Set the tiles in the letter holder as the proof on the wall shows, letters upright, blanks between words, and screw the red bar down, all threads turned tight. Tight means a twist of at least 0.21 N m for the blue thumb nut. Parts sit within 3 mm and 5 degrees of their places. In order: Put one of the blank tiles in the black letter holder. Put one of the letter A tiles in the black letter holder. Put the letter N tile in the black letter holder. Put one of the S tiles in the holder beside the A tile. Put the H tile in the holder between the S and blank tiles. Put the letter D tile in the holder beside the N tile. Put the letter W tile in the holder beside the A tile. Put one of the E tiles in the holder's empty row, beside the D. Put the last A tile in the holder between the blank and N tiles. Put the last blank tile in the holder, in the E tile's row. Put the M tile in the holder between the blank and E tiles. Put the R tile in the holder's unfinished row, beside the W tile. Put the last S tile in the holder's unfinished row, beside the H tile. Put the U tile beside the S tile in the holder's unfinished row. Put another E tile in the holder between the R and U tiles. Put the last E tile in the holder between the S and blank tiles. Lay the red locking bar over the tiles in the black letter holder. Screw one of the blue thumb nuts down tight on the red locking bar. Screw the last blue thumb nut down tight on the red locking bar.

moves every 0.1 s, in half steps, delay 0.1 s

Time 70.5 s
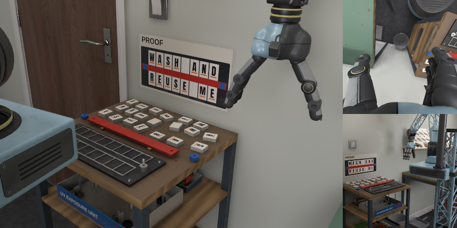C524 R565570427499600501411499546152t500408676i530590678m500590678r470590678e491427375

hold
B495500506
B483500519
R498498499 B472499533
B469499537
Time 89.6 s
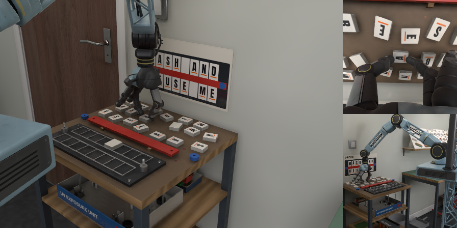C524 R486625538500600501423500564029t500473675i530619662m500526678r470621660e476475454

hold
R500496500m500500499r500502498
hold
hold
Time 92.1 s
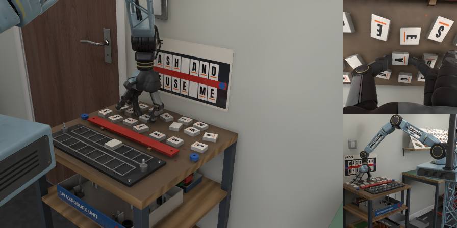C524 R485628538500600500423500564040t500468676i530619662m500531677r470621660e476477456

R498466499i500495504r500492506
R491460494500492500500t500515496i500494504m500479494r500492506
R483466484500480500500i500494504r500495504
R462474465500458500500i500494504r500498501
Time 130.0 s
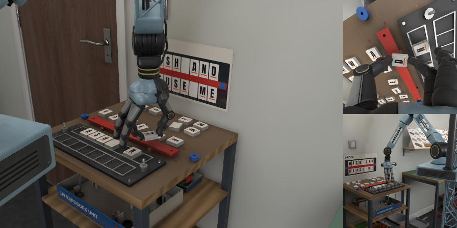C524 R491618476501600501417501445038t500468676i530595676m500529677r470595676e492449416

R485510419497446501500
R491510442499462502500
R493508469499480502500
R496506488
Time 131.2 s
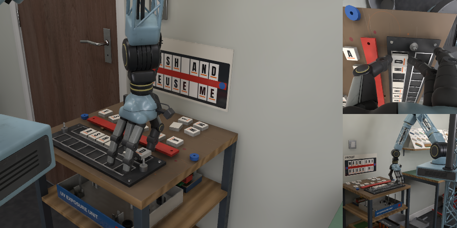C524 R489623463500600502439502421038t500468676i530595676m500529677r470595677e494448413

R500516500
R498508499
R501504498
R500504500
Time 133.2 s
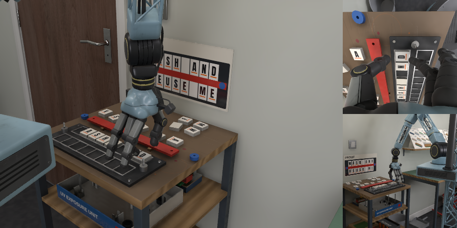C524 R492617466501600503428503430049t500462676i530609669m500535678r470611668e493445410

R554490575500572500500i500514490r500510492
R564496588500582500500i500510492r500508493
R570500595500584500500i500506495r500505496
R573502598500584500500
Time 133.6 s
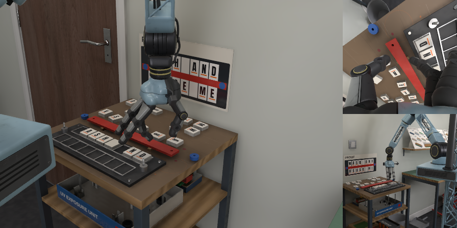C524 R505616484501600501402501481050t500462676i530623658m500536678r470623658e494451418

R573506598500586500500
R572510596500586500500i500501499
R567514590501580498500
R562516583501574498500
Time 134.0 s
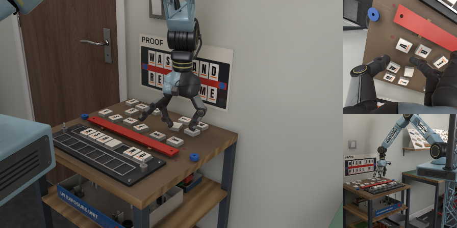C524 R520618504500600499410500543050t500462676i530624657m500536678r470624657e494462431

R547518564503560499500r500500499
R533518546503542499500
R519514523503520499500r500501499
R510510508501506498500
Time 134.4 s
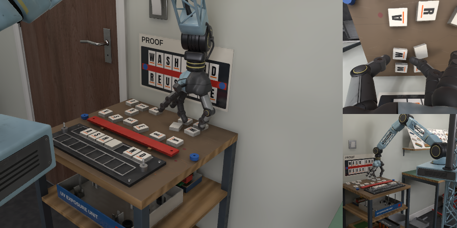C524 R528622514499600500429500570050t500462676i530625657m500536678r470624657e494471438

hold
R500502500
hold
hold
hold
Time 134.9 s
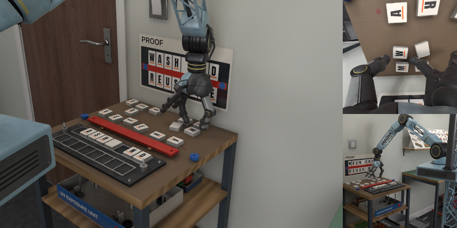C524 R528623514500600500429500570050t500462676i530625657m500536678r470625657e494472439

R498504499t500501500m500499501
R497510501t500502500i500499501m500498500r500499501
R499522502t500506499i500496504m500491499r500495504
R500528500t500501500i500501500m500498500r500499500
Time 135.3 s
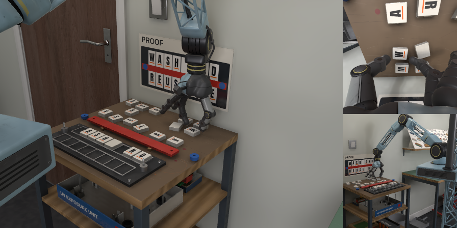C524 R528625514500600500429500570045t500464676i530624658m500533678r470623658e495473440

R500522500i500501499m500501500r500501499
R500512500
hold
Ri500503497
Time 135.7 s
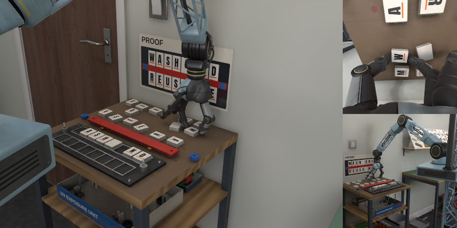C524 R528628514500600500429500570046t500464676i530622659m500533677r470624657e495475441

Rm500501501
R500502500500502500500
Rm500501501
R500502500500500500500
Rt500502500i500503497m500499500
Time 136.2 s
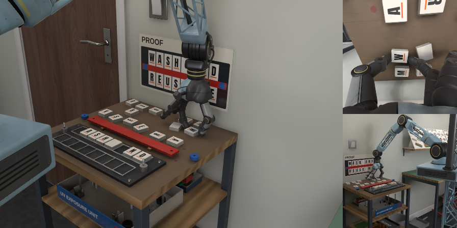C524 R528628514500600500429500571046t500464676i530622659m500533678r470624657e495475441

Rt500505500m500496500
R500504500
Rt500504500i500503497m500495500
R501502498t500504499i500502498m500493499r500498502
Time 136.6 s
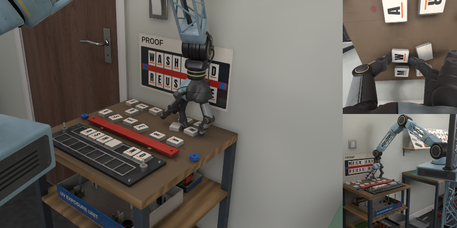C524 R528628515500600500429500571042t500467676i530621660m500532678r470624657e496475440

Rt500509497i500498501m500484495r500493506
R501498498t500513496i500495504m500478493r500493506
R500484500t500513496i500493505r500492506
R498468499t500514496i500495504m500478494r500492506
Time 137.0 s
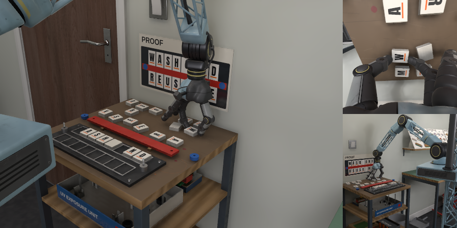C524 R528627514500600500429500571038t500468676i530612667m500530677r470617663e495474440

R492464499500494500500i500497502r500492506
R479470498500488500500r500492505
R456478497500474500500i500499500r500492505
R429482495500460500500m500479493r500492505
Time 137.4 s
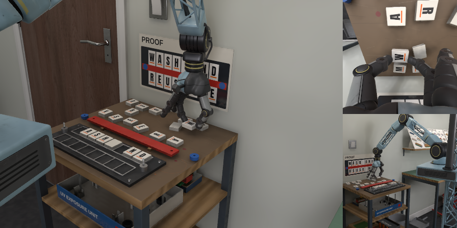C524 R523621514500600500422500563038t500468676i530605672m500530678r470607670e493469438

R403484494498448499500r500492505
R385486492498440499500
R374488491499438502500
R372490487499438502500
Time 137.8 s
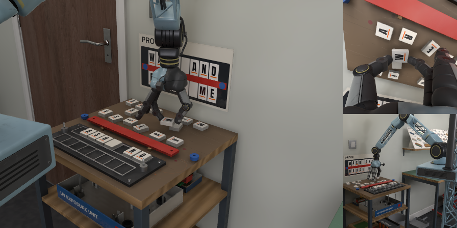C524 R500618513500600500403500526038t500468676i530602674m500530678r470599675e486461437

R371494489499438502500
R370496491497438501500
R373500490498438499500e470488511
R373502490500438500500e469492513
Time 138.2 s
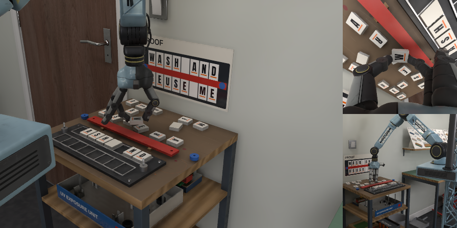C524 R473617511501600500402501479038t500468676i530602674m500530678r470599675e478456439

R371504489499438502500e465494518
R371506489499438502500
R379508490499440502500
R391510493499444502500
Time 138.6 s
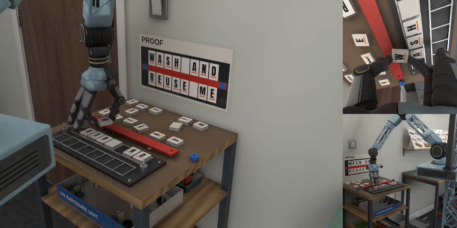C524 R445618509500600500422500438038t500468676i530602674m500530678r470599675e469456443

R416510494499456502500
R439508495499470502500
R467506497500484500500
R487506499
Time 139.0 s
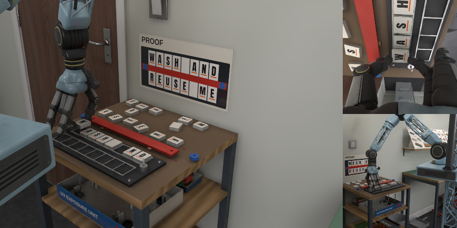C524 R432620508500600500439500421038t500468676i530602674m500530678r470599675e466457447

hold
hold
hold
hold
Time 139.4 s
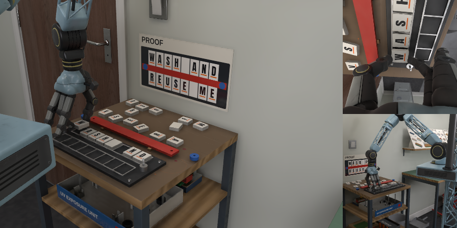C524 R431620508500600500439500421038t500468676i530602674m500530678r470599675e464457448

R499506502500502500500
R499514504500504500500
R499520504500504500500
R502520501
R503514499
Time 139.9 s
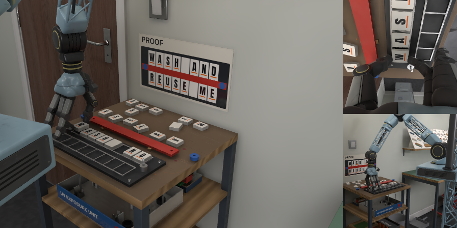C524 R431624508500600500437500422038t500468676i530602674m500530678r470599675e464460450

R500508500
hold
hold
hold
Rt500507498i500503498m500489497
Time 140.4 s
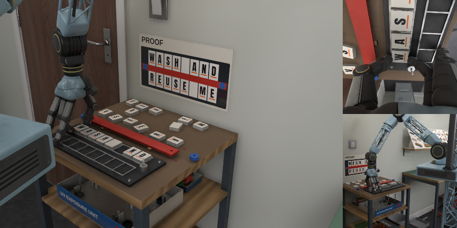C524 R431625508500600500437500422038t500468676i530601674m500530677r470599675e464460451

R500500500t500499500i500501500m500499500
Rm500501500
Ri500501499
Rt500499500
R500494500m500501500r500502499
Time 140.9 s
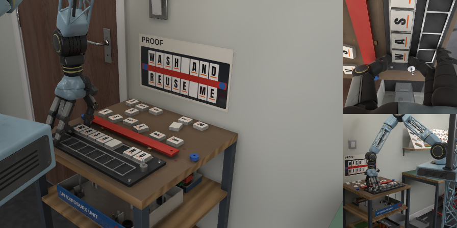C524 R431625508500600500437500422042t500467676i530601674m500532678r470599675e464460451

R500482500t500496500i500505497m500504500r500505497
R502470501t500496500
R511464504i500511493r500512492
R525466512i500514490r500515490
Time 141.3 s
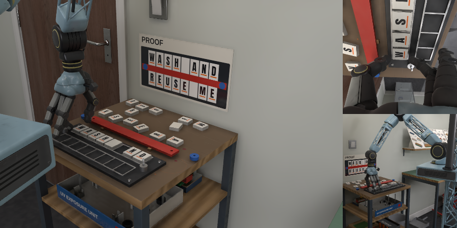C524 R432619509500600500437500422049t500463676i530608670m500535678r470606671e465457447

R550476526499498502500i500514489r500515489
R575486539r500512491
R593496548500498500500i500507494
R599502555500496500500r500504496
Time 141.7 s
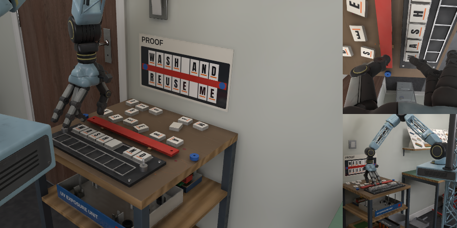C524 R446616516500600500438500421050t500462676i530621660m500536678r470623659e474460444

R601508555i500503497
R599516553501498498500r500502498
R584522544501498498500
R564522534
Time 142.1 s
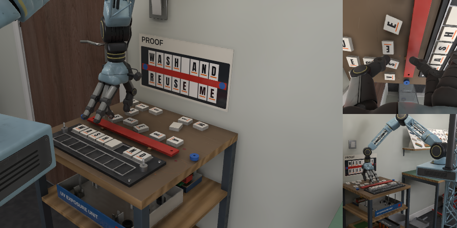C524 R467619527500600499440499420050t500462676i530624657m500536678r470621660e485470445

R537520519
R516514509
R504508501
hold
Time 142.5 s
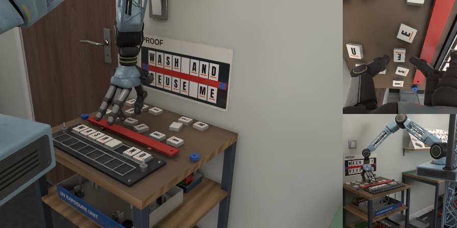C524 R472622530500600500440500420050t500462676i530624657m500536678r470622659e488474446

Rr500503497
hold
hold
R499502502t500503500m500497500r500502498
R499504502t500505500m500496500
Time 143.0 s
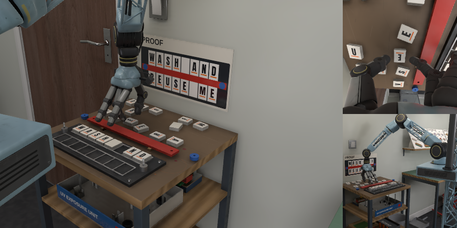C524 R472622530500600500440500420049t500463676i530624657m500535678r470622660e487474446

R497506501500498500500m500496500
R500508500t500502500
R500516500t500506499i500497503m500491498r500501499
R500526500t500501500i500501500m500500501r500503497
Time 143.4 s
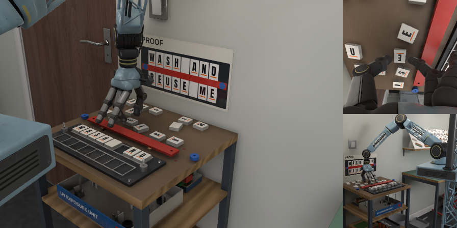C524 R472625530500600500441500419039t500467676i530624657m500530677r470621660e488475447

R499522502t500505499i500498502m500494499r500502498
R500512500t500499500i500501499m500503501r500505496
hold
R499504497t500498501m500503501
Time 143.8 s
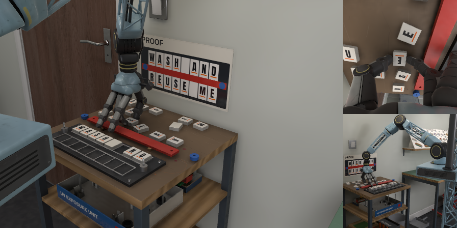C524 R472628530500600500441500419037t500469675i530624657m500529678r470623658e488477449

R500502500
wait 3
Rt500504500m500497500
R500504500t500505500m500495500
R500502500t500505500
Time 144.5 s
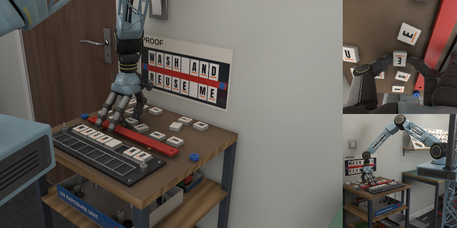C524 R472628530500600500441500419037t500469676i530625657m500529678r470625657e488477449

Rt500503499m500497499
Rt500507498i500495504m500489497r500496503
R500498500t500512496i500493506m500481494r500493506
R498482499t500514495i500492506m500479492r500493506
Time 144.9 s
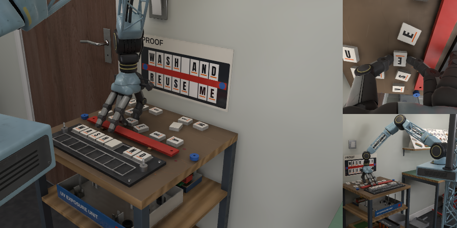C524 R472628530500600500441500419031t500471676i530621660m500526678r470621660e488477449

R499468497500502500500t500515495i500492506m500479493r500492506
R499464491500506500500t500515495i500492506r500492506
R501468481500514500500i500492505r500492506
R503476456500528500500i500492505r500492505
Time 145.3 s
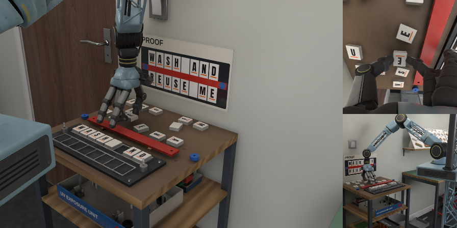C524 R472622529500600500438500421030t500472675i530612667m500525677r470613666e487473446

R506480431500544500500i500492505r500492505
R508484404499556502500i500492505r500493504
R509486387499564502500i500492504r500492504
R511490377500566500500i500492504
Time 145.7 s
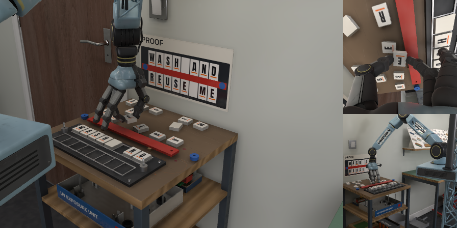C524 R473618509500600500412500452030t500472675i530601673m500525677r470602673e482458437

R509490376500568500500i500494503r500495503
R508494374497568501500r500495502
R509498374497568501500
R509504374499566502500
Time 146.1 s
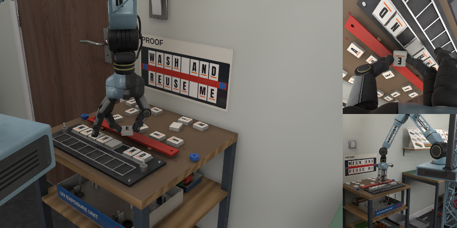C524 R475617483500600501400500501030t500472675i530595676m500525677r470595676e475445428

R506506377499566502500
R506508382497564501500
R506508395498560499500
R505510418498546499500
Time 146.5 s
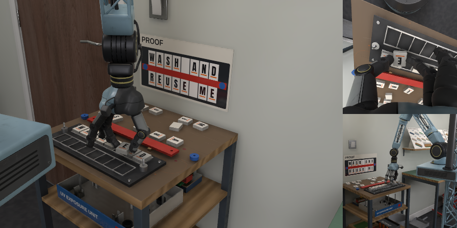C524 R476618460500600501409499542030t500472675i530595676m500525677r470595676e470439423

R504510441498532499500
R504508469497518501500
R501506487
hold
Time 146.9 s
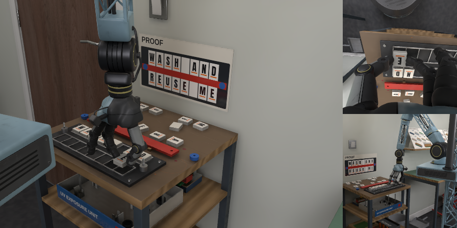C524 R477620450500600500421500561030t500472675i530595676m500525677r470595676e469438423

R500502500
hold
hold
hold
R500506500
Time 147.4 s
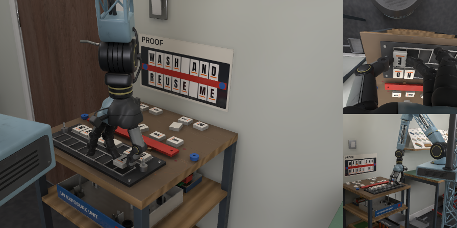C524 R477620449500600500420500560030t500472675i530595676m500525677r470595676e469438423

R501514498501502498500
R501520498
R498520499
R500516500
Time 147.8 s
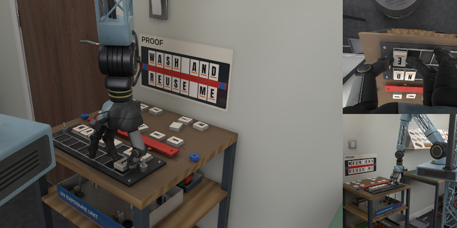C524 R477624449500600500421500561030t500472675i530595676m500525677r470595676e468441427

hold
R499504502
R500502500
hold
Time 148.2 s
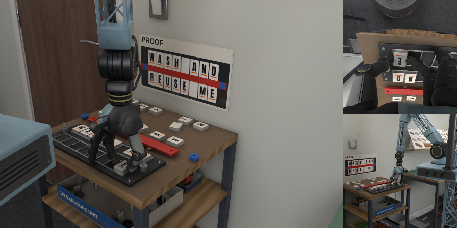C524 R477625449500600500421500561030t500472675i530595676m500526678r470595676e468442428

hold
Rt500507498m500489497
R500500500t500499500m500499500
Rm500501500
hold
R500498500t500499500
R500494500m500501500
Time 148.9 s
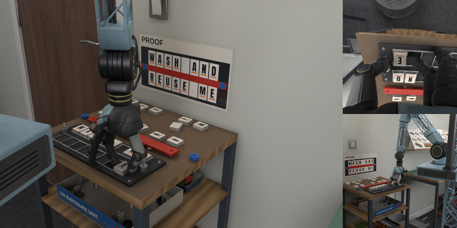C524 R477625449500600500421500561034t500470676i530595676m500528678r470595676e468442428

R500482500t500496500m500504500
R502470501
R506458507i500513493r500513493
R515454517i500517491r500520489
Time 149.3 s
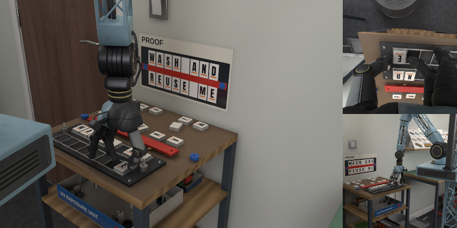C524 R477621450501600500421500561041t500467676i530595676m500531678r470595676e468437422

R530462538t500499500i500517490r500520488
R547474560i500516489r500516489
R563484579499502502500i500513490r500511492
R569492590r500507494
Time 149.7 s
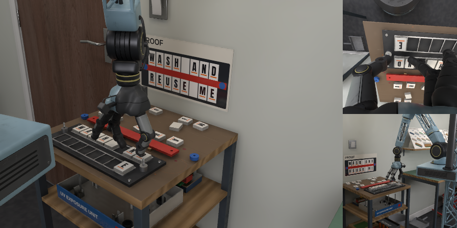C524 R485613459500600500421500561042t500466676i530618663m500532678r470619662e473437417

R574502594i500504496
R575510597i500502498r500502498
R572518594501502498500
R567526585i500501499r500503497
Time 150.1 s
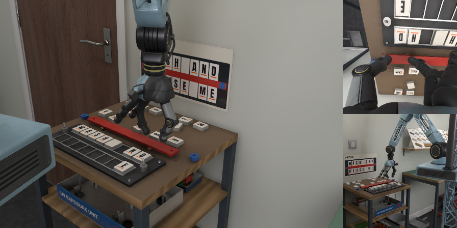C524 R500614479499600499421500562042t500466676i530624658m500532678r470621660e483447423

R554530569r500505496
R540530551
R523524529r500503497
R510518513
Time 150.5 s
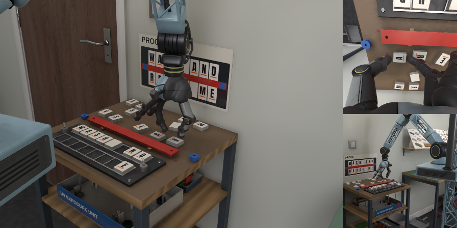C524 R511620493499600499422500563042t500466676i530624657m500532678r470625657e489457430

R501510503
R500504500
hold
hold
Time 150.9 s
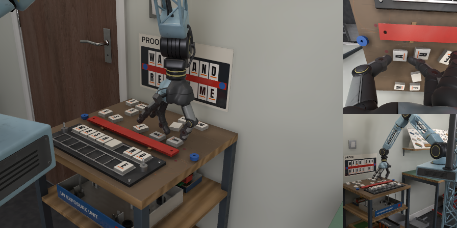C524 R512622493500600500422500563042t500466676i530624657m500532678r470625657e489457431

hold
R499502502t500503500m500497500
R499504502t500505500m500495500
R499506502m500495500
R500508500t500505500m500496500
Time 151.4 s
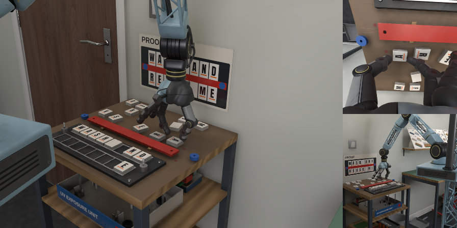C524 R512623494500600500422500562036t500469676i530624657m500528678r470625657e489458431

R500508500t500503499i500499501m500494498r500499501
R502506501t500501500i500501500m500499500r500501500
Rt500502500i500500501m500497500r500500501
R500500500t500506499i500495504m500491498r500496504
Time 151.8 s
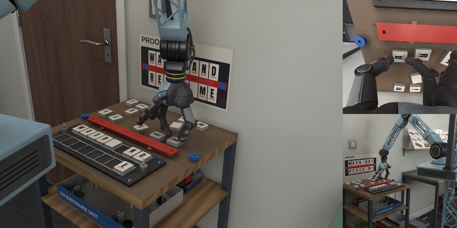C524 R512624494500600500422500562029t500472675i530625656m500524677r470625657e490459432

Rt500501500i500499500m500499500r500499500
Rt500499501i500502498m500504501r500501499
R500502500
R500508500m500503501
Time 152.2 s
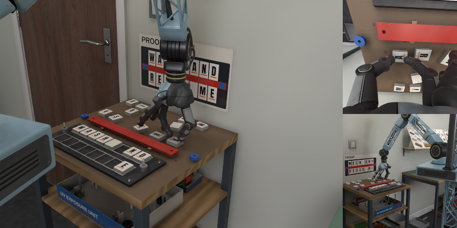C524 R512624494500600500422500562026t500474676i530624657m500523678r470624658e490459432

R500512500t500499500
R500512500
R501508498
R506508496
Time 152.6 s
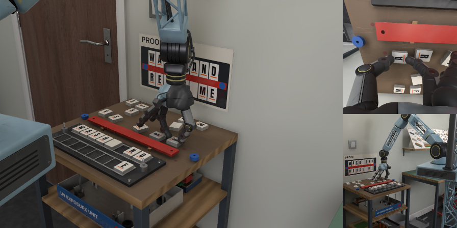C524 R512626494500600500422500562028t500473676i530625657m500524678r470624657e490460433

R512506492
R515506489
R513506488
R508498490m500500501
